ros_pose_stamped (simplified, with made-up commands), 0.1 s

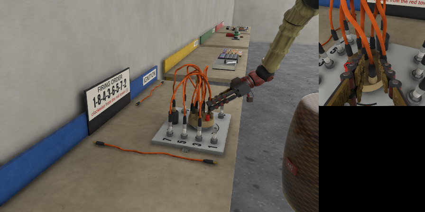R 343 -480 127, 86 8 -51, 9 -100 -1, 27. Base. Camera 618 663 572, -3 -93 -37, -100 2 1
pose: {position: {x: 0.3428, y: -0.4798, z: 0.1273}, orientation: {x: -0.867, y: -0.036, z: -0.496, w: 0.026}}
gripper: {position: 0.0272}
base: {forward: 0.0000, left: 0.0000, turn_left: 0.000}

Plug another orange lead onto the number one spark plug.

pose: {position: {x: 0.3330, y: -0.4806, z: 0.1312}, orientation: {x: -0.867, y: -0.036, z: -0.496, w: 0.026}}
